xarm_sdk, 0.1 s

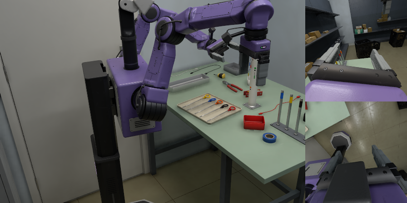R 357 -449 477, 0 0 -100, 0 -100 0, 94. L 525 17 387, 22 -98 -2, -93 -20 -32, 94. Base. Camera -170 -1299 882, 20 87 -45, 96 -26 -6
right.set_servo_cartesian([357.1, -449.4, 477.2, -180.0, 0.0, 0.0])
right.set_gripper_position(850)
left.set_servo_cartesian([525.3, 17.2, 386.7, -93.4, -71.4, -164.2])
left.set_gripper_position(850)
base.move(0.0, 0.0, 0.0)

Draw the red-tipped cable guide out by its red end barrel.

right.set_servo_cartesian([357.0, -449.3, 477.2, -180.0, 0.0, 0.0])
left.set_servo_cartesian([547.0, 0.1, 338.2, -106.7, -58.1, -146.5])
